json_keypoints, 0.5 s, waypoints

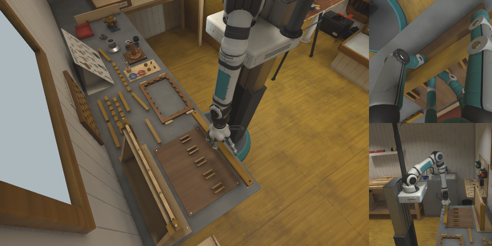R 337 314 113, 0 16 -99, 100 0 0, 29, tips 0 -24 145, 97 -31 142, 10 20 144, -11 19 145, -92 -30 144. Base. Camera 688 614 993, -25 -48 -84, -86 51 -3
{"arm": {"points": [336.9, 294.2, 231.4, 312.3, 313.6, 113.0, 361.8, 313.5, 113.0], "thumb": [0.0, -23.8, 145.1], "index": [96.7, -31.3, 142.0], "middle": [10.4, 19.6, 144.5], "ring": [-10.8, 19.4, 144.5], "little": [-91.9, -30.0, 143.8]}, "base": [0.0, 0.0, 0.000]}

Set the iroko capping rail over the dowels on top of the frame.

{"arm": {"points": [391.3, 285.8, 314.2, 372.4, 315.0, 198.0, 407.9, 314.9, 197.6], "thumb": [0.0, 4.7, 126.7], "index": [95.9, -31.1, 142.5], "middle": [5.5, -5.4, 131.5], "ring": [-5.8, -5.6, 131.5], "little": [-89.6, -28.8, 144.5]}, "base": [0.2, 0.3, -0.001]}
